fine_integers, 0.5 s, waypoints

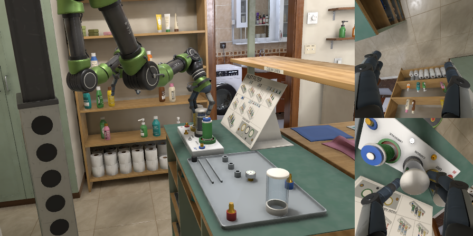R 539 -12 1008, -1 5 -100, -35 94 5, 51, tips 0 -34 145, 12 34 147, -12 34 147. L 344 462 1051, 17 10 -98, -78 62 -7, 126, tips 0 75 145, 12 -74 147, -12 -74 147. Base. Camera -161 -1171 1345, 43 86 -26, 89 -46 -5
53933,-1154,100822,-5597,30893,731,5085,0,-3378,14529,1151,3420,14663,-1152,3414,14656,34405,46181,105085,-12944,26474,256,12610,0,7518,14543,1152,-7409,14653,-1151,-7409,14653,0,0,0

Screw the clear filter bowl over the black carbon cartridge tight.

54007,-1182,100858,-3911,31207,660,3613,0,-2778,14419,1152,2809,14559,-1152,2861,14553,34406,46189,105077,-12945,26480,273,12610,0,7519,14542,1152,-7410,14652,-1151,-7410,14652,-16,-14,-1
